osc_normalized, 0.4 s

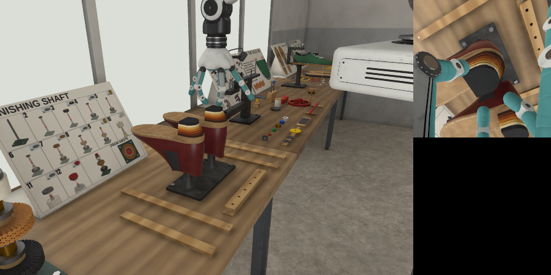R 530 179 245, 1 0 -100, -45 89 -1, 58, tips 0 -38 146, 102 -33 139, 21 31 146, -20 31 146, -95 -31 142. Camera -109 771 464, 70 -61 -37, -66 -75 -1

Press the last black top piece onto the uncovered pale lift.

[-0.234, -0.414, 0.173, 0.008, 0.011, -0.001, 0.18, 0.000, 0.000, 0.000, 0.042, -0.016, -0.038, 0.002, -0.006, 0.004, 0.000, 0.000, 0.000, -0.062, -0.022, -0.045]
